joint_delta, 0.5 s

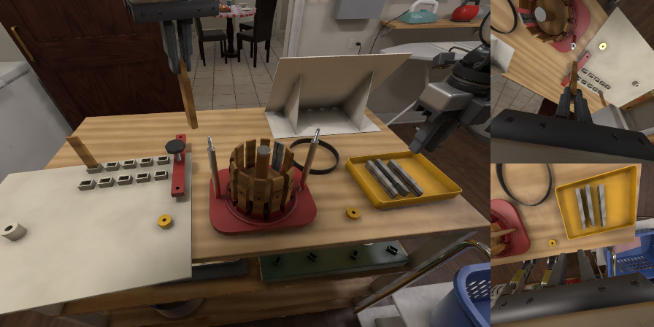R joints 100 57 -90 91 -84 98 20, 473 -316 203, 0 0 -100, 25 -97 0, 22. L joints 128 29 -102 90 -72 99 97, 465 148 346, 20 17 -96, -63 78 1, 9. Torso joints 476. Base. Head 5 44. Camera 122 8 463, 71 7 -70, 10 -100 0

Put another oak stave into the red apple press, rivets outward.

R500500500500501500501500 L455341551433497430347491 E501500
